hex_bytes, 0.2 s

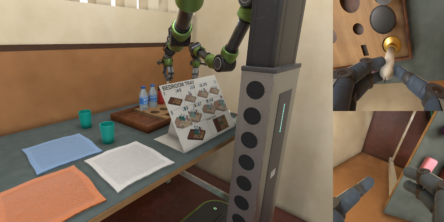R 224 280 1655, 0 100 -1, -29 -1 -96, 43, tips 0 -30 145, 12 30 147, -12 29 147. L 10 255 1514, 4 100 -6, -52 7 85, 9, tips 0 14 145, 12 -13 146, -12 -11 147. Base. Camera 448, 0 31 95, 100 0 0

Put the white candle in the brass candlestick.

8007FF82D800800800A988008008008008008008008008007FA80282F800800800FFF800800800800800800800800800800800800
